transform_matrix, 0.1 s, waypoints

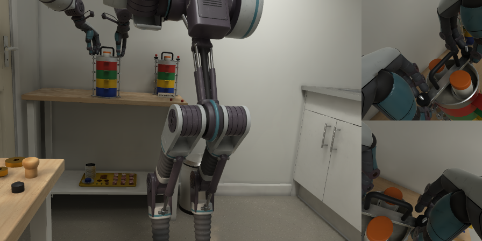R 687 232 1038, 7 6 -100, 95 -29 5, 30, tips 22 33 154, 34 82 155, 9 83 154. L 701 379 1038, -1 -10 -99, -87 49 -5, 29, tips 21 -33 153, 34 -82 155, 9 -82 155. Base. Camera -1094 407 1023, 93 -30 -20, -29 -95 7
right matrix: 0.290 0.954 0.073 0.687 0.954 -0.294 0.055 0.232 0.074 0.053 -0.996 1.038; gripper: 0.030; thumb: 0.022 0.033 0.154; index: 0.034 0.082 0.155; middle: 0.009 0.083 0.154
left matrix: -0.492 -0.871 -0.006 0.701 -0.866 0.490 -0.102 0.379 0.092 -0.045 -0.995 1.038; gripper: 0.029; thumb: 0.021 -0.033 0.153; index: 0.034 -0.082 0.155; middle: 0.009 -0.082 0.155
base: 0.000 0.000 0.000

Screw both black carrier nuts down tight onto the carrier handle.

right matrix: -0.291 0.956 0.025 0.686 0.953 0.288 0.093 0.229 0.082 0.051 -0.995 1.039
left matrix: 0.036 -0.998 0.047 0.701 -0.996 -0.039 -0.078 0.376 0.080 -0.044 -0.996 1.038; thumb: 0.021 -0.032 0.153; middle: 0.009 -0.082 0.154
